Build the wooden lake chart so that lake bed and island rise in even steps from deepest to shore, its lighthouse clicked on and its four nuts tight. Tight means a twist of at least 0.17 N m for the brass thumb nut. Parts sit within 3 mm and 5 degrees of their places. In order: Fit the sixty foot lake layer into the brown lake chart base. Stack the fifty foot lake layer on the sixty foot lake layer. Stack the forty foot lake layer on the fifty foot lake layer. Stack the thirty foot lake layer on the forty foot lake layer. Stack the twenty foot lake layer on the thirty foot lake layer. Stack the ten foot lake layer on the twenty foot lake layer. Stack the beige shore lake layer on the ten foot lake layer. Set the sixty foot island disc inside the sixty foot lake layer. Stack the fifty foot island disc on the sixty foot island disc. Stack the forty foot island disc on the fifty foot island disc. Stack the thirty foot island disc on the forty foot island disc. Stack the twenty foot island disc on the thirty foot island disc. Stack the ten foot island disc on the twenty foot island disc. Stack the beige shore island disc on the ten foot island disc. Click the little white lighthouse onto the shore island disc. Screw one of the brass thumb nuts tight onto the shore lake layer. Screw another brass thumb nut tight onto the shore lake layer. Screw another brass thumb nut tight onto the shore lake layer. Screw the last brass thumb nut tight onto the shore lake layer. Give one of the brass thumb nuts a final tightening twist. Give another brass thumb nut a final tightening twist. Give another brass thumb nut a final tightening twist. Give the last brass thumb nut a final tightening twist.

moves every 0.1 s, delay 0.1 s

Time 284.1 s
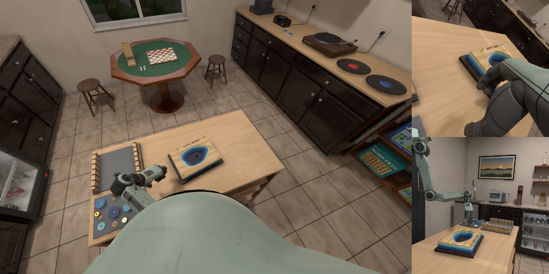C553 R426715332501600502560498580073t519510648i531602650m509602649r487548580e481664254

R457504469499494501500
R457504469499494501500
R457504469499494501500
R457503469499494500500
R458502469499494500500
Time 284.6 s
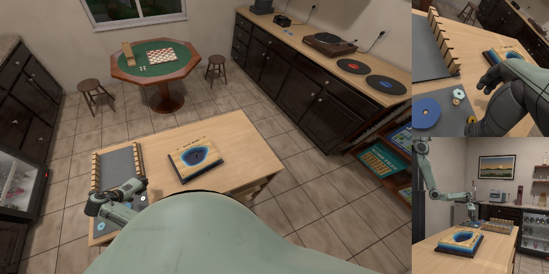C553 R402718314500600501551499586073t519510648i531602650m509602649r487548580e470662253

R458502469499494501500
R459502470499494501500
R461502472499495501500
R469503477499496501500
R477503483499496500500
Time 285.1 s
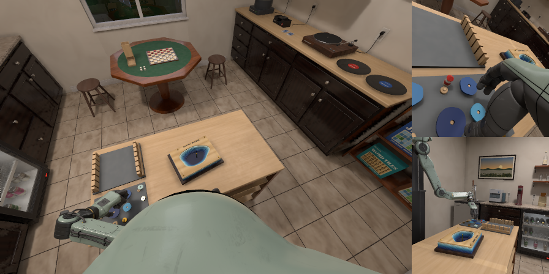C553 R379720298500600501541499591073t519510648i531602650m509602649r487548580e455657251

R487503491
R495502497
R499501499
hold
hold
